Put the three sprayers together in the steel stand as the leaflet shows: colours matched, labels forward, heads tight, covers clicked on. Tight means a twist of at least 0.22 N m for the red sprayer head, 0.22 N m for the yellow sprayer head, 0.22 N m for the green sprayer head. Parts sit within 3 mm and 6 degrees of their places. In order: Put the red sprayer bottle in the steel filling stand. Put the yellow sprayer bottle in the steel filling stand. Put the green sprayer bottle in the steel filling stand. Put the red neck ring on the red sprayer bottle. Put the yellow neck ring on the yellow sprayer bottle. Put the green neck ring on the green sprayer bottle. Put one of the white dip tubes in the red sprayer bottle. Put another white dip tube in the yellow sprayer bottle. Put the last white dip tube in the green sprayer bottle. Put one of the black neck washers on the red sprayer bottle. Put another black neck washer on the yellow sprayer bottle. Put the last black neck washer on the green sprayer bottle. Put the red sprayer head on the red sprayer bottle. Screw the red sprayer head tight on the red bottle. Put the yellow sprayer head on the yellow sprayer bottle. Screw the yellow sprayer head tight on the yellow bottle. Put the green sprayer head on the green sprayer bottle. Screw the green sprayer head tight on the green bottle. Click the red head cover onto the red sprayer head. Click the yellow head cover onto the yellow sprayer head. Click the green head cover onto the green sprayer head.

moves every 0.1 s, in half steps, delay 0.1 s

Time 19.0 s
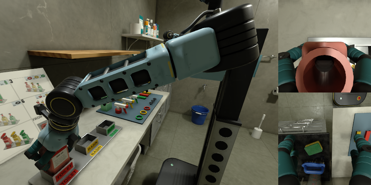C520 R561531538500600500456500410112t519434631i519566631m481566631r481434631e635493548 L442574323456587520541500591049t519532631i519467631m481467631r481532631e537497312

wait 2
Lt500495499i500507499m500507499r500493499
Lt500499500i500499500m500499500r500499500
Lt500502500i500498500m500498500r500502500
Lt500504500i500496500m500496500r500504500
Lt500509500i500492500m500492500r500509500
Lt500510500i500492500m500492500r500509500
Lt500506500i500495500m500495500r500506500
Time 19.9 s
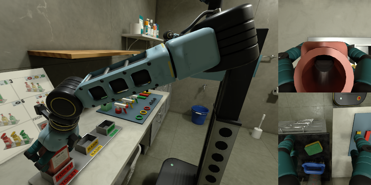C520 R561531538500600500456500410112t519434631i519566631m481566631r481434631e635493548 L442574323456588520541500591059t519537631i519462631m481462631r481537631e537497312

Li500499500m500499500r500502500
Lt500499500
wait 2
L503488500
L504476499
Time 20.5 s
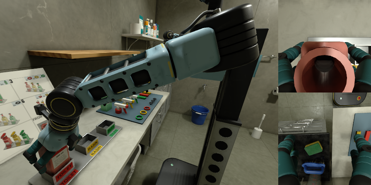C520 R561531538500600500456500410112t519434631i519566631m481566631r481434631e635493548 L442574323456588520541500591069t519542631i519458631m481458631r481542631e537497312

L507468500
L507466500
hold
L504486499
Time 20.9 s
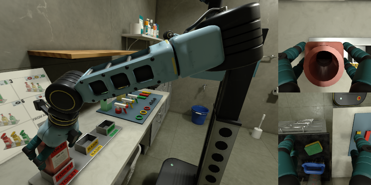C520 R561531538500600500456500410112t519434631i519566631m481566631r481434631e635493548 L442570323456587520541500591068t519542631i519458631m481458631r481542631e539496312

hold
hold
hold
L506470498
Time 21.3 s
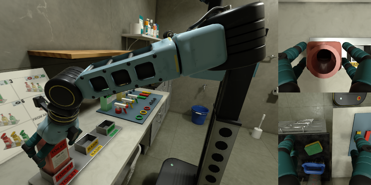C520 R561531538500600500456500410112t519434631i519566631m481566631r481434631e635493548 L442569323456588520541500591068t519542631i519458631m481458631r481542631e539496311

L512440496e528500494
L520402493e539500489
L527382493e543498488
L532380516e543496491
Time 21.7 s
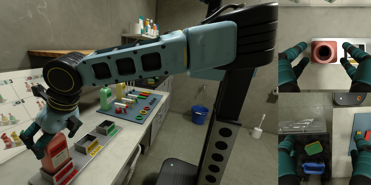C520 R561531538500600500456500410112t519434631i519566631m481566631r481434631e635493548 L444559322456587520541500591068t519542631i519458631m481458631r481542631e543496310

L536396546501500502500
L537430584
L537464614502500503500
L538488633504500505500e513496498
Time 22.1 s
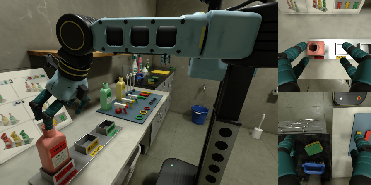C520 R561531538500600500456500410112t519434631i519566631m481566631r481434631e634493548 L449543330455587520541501591068t519542631i519458631m481458631r481542631e550495309

L537498642e503502498
L538500643504502505500
L538500643504502505500
L538500643504502505500
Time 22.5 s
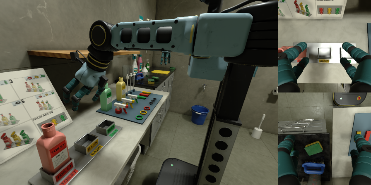C520 R561531538500600500456500410112t519434631i519566631m481566631r481434631e634493548 L455543352452586520541501591068t519542631i519458631m481458631r481542631e551495309

L539502645504500505500
L538502643504500505500
L538502643505500506500
L538500643
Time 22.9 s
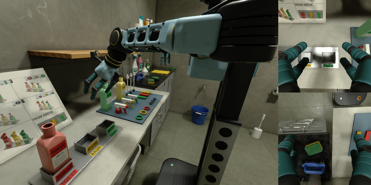C520 R561531538500600500456500410112t519434631i519566631m481566631r481434631e634493548 L460543376450584521540501592068t519542631i519458631m481458631r481542631e544494310

L540500642504502505500
L537500642504502505500
L537500642505502506500
L537500642e380512580
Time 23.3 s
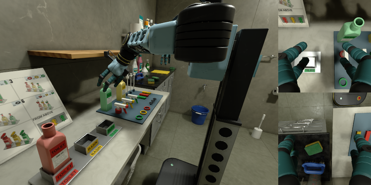C520 R561531538500600500456500410112t519434631i519566631m481566631r481434631e635493548 L466543399448582522541501591068t519542631i519458631m481458631r481542631e529495316

L538500640505500506500e384512595
L538500640e387510613
L538500640505500506500e396510626
L540500642e406508636
